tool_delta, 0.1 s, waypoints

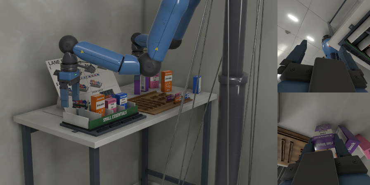R -5 548 2486, 0 100 0, 9 0 100, 55. L -270 464 1663, 0 100 0, 26 0 97, 94. Base. Camera 640, 0 25 97, 100 0 0

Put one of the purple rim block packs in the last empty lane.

R499499498500500499491 L499500500 B500500500
